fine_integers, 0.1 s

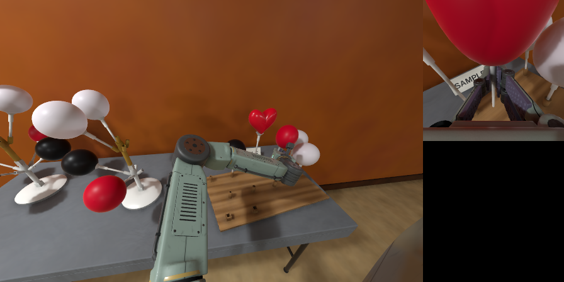R 584 -640 210, 67 -69 -27, -74 -64 -22, 8. Base. Camera 234 -45 638, 74 -42 -52, -50 -87 0
58356,-64006,21043,19749,-11088,16475,797,0,0,0

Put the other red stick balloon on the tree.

56357,-58834,22143,20956,-11554,16815,31,-4,-5,1
